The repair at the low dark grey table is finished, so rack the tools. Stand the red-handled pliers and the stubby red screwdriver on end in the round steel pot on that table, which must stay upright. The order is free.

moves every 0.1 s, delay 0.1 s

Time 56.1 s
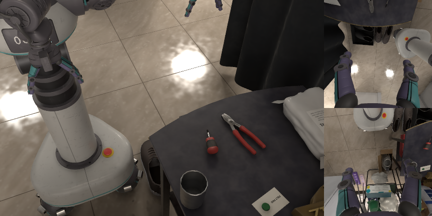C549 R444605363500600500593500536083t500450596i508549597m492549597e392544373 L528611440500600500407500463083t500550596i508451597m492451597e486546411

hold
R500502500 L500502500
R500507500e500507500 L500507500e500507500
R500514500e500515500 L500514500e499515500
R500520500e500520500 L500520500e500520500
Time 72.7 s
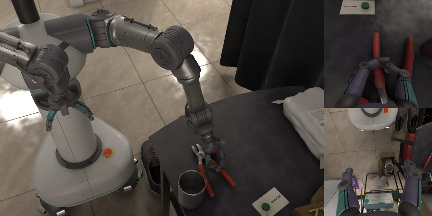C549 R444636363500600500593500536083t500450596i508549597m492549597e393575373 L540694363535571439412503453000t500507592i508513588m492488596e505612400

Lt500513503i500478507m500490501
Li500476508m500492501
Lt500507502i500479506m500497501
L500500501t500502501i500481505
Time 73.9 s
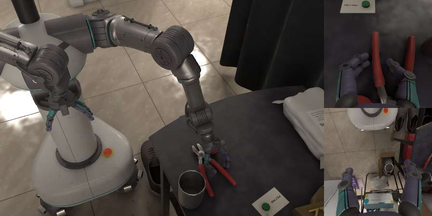C549 R444636363500600500593500536083t500450596i508549597m492549597e393575373 L540694364535572440412503453030t500521596i508479597m492480597e505612400

L498484498509500505500t500503500i500498500m500497500
L496483495515501509500t500505500i500495500m500495500
L494487492519502511500t500509500i500491500m500492500
L496491491522502511500t500511500i500489500m500490500e519513530
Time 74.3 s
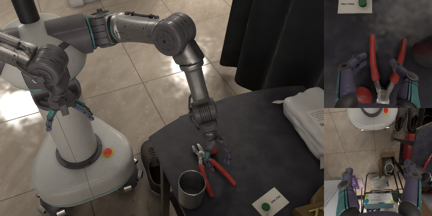C549 R444636363500600500593500536083t500450596i508549597m492549597e393575373 L538688362526584453411502454040t500526596i508475597m492474597e506606405

L499492493523501511500t500511500i500488500m500489500
L495495494523502513500t500511500i500488500m500488500
L494497495518502511500t500511500i500488500m500488500
L495498496513501508500t500511500i500489500m500488500
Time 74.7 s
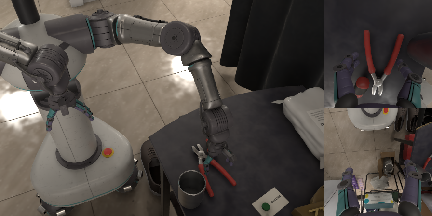C549 R444636363500600500593500536083t500450596i508549597m492549597e393575373 L537685359510598483410501457068t500540596i508460597m492461597e511613409

L497499498508501505500t500508499i500492499
L498500499504501503500t500505500
L499500499502500501500t500502500
hold
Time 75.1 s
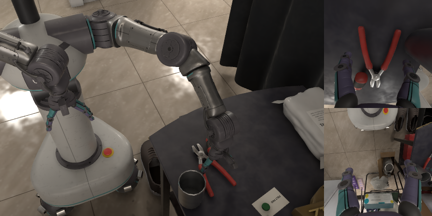C549 R444636363500600500593500536083t500450596i508549597m492549597e393575373 L536685358503600494409500459083t500550596i508451597m492450597e508617404

hold
hold
L500504501i500501500
L500508501t500499500m500501500
L500513500t500495502i500504502m500504501
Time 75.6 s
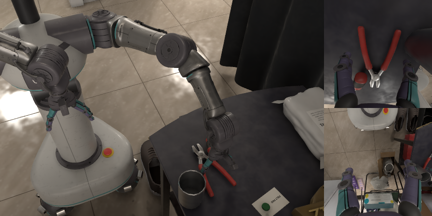C549 R444636363500600500593500536083t500450596i508549597m492549597e393575373 L536686359503600494409500458083t500550596i508451597m492451597e508618403

L500517500t500499500i500501500m500502500
L500517500t500497501i500504501m500502500
L500515500t500501499i500500499m500499499
L500509500t500496501i500503501m500502501
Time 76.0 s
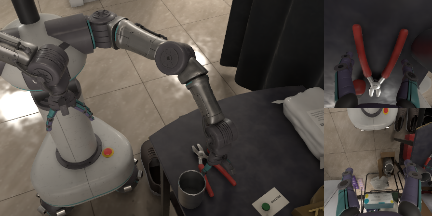C549 R444636363500600500593500536083t500450596i508549597m492549597e393575373 L536692359503600494409500458082t500547597i508454597m492454598e507623402

L500503500t500501499i500498499m500499499
L500501500t500502499
hold
hold
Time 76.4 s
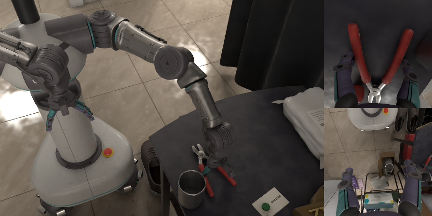C549 R444636363500600500593500536083t500450596i508549597m492549597e393575373 L536695359503600494409500458082t500547597i508454597m492454597e507626401

Lt500498500i500502500m500501500
Lt500494500i500506500m500505500
Lt500491500i500509500m500509500
Lt500490500i500510500m500510500
Lt500489501i500505501m500505501
Lt500479501i500517502m500517502
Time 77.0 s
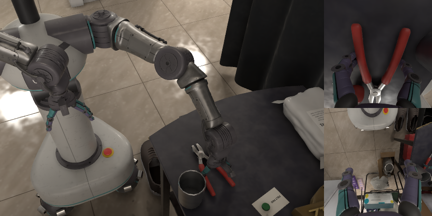C549 R444636363500600500593500536083t500450596i508549597m492549597e393575373 L536695359503600494409500458067t500540596i508461597m492460597e507626401

Lt500462491i500532496m500532496
Lt500461486i500534493m500535493
Lt500465484i500534489m500531491
L499501500t500464481i500535488m500532490
